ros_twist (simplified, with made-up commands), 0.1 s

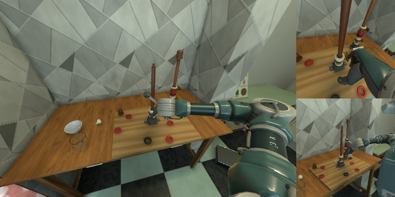R 520 -262 177, 36 26 -90, 60 -80 1, 45, tips 16 6 124, 15 87 125, 6 44 74, -10 40 66, -22 39 59. Base. Head -25 35. Camera 130 -42 609, 74 -34 -58, -42 -91 0

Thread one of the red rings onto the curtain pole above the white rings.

twist: {linear: {x: 0.109, y: 0.180, z: -0.073}, angular: {x: 0.03, y: -0.03, z: -0.02}}
gripper: {position: 0.045}
thumb: {thumb_x: 0.000, thumb_y: 0.000, thumb_z: 0.000}
index: {index_x: 0.000, index_y: 0.000, index_z: 0.000}
middle: {middle_x: 0.000, middle_y: 0.000, middle_z: 0.000}
ring: {ring_x: 0.000, ring_y: 0.000, ring_z: 0.000}
little: {little_x: 0.000, little_y: 0.000, little_z: 0.000}
cmd_vel: {linear: {x: 0.000, y: 0.000}, angular: {z: 0.00}}
head: {pan: 0.00, tilt: 0.00}
